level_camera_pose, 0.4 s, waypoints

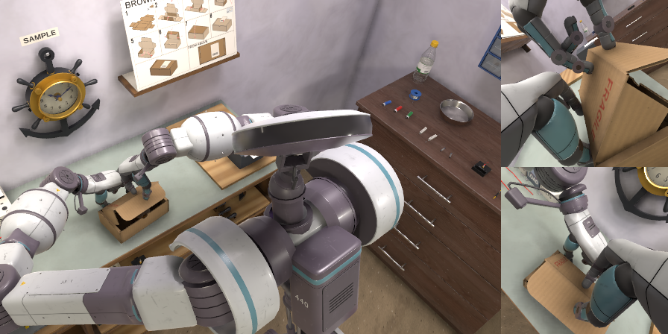R -225 1221 963, 16 98 -10, -83 18 53, 15, tips 21 33 153, 23 83 154, 9 54 92. L -308 1315 1007, 19 96 19, -69 27 -67, 38, tips 21 -18 153, 21 -98 154, 9 -54 92. Base. Camera 1367, 8 74 67, 99 -11 0
R444805491516598490417518553015t500500500i500500500m500500500 L423829502519596519431527433038t500500500i500500500m500500500 B500500500

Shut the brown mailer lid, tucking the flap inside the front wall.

R444807491498600501415498553014t500501500i500499501 L423829502519596519431527433039t501501500
